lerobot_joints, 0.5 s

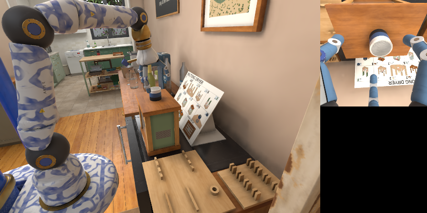R joints -8 5 22 89 -3 76 -29, 444 203 324, 16 7 -98, 50 86 15, 118, tips 0 -68 147, 58 33 147, -58 33 147. Torso joints 537. Base. Camera 303 -470 539, 21 87 -44, 96 -27 -6
{"j1.pos": -8.2, "j2.pos": 5.0, "j3.pos": 21.9, "j4.pos": 88.7, "j5.pos": -2.9, "j6.pos": 76.3, "j7.pos": -29.3, "grip.pos": 83, "thumb_x.pos": 0.0, "thumb_y.pos": -67.6, "thumb_z.pos": 146.9, "index_x.pos": 57.8, "index_y.pos": 33.5, "index_z.pos": 147.0, "middle_x.pos": -57.8, "middle_y.pos": 33.2, "middle_z.pos": 147.2, "t1.pos": 536.6, "forward.pos": 0.0, "left.pos": 0.0, "turn_left.pos": 0.0}

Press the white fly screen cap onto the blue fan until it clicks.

{"j1.pos": -4.0, "j2.pos": -18.4, "j3.pos": 11.9, "j4.pos": 113.1, "j5.pos": 12.3, "j6.pos": 54.6, "j7.pos": -47.8, "grip.pos": 100, "thumb_x.pos": 0.0, "thumb_y.pos": -81.6, "thumb_z.pos": 146.9, "index_x.pos": 70.8, "index_y.pos": 41.5, "index_z.pos": 146.0, "middle_x.pos": -70.8, "middle_y.pos": 41.2, "middle_z.pos": 146.2, "t1.pos": 536.6, "forward.pos": 0.0, "left.pos": -0.1, "turn_left.pos": 0.0}
